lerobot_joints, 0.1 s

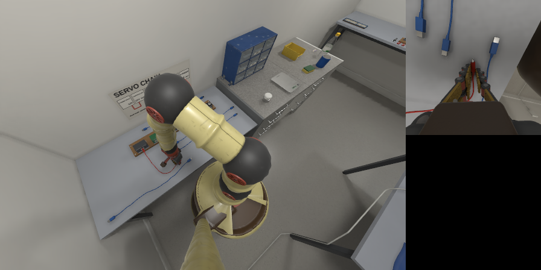R joints -25 7 49 114 0 10 94, 352 148 822, 0 0 -100, -93 -37 0, 11. Torso joints 255. Base. Camera 30 158 1728, 40 -26 -88, -55 -84 0
{"j1.pos": -24.7, "j2.pos": 6.8, "j3.pos": 49.1, "j4.pos": 113.7, "j5.pos": -0.4, "j6.pos": 10.3, "j7.pos": 93.6, "grip.pos": 9, "t1.pos": 255.0, "forward.pos": 0.0, "left.pos": 0.0, "turn_left.pos": 0.0}

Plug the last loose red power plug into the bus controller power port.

{"j1.pos": -24.6, "j2.pos": 6.6, "j3.pos": 49.1, "j4.pos": 113.8, "j5.pos": 0.2, "j6.pos": 10.2, "j7.pos": 92.6, "grip.pos": 0, "t1.pos": 255.0, "forward.pos": 0.0, "left.pos": 0.0, "turn_left.pos": 0.0}
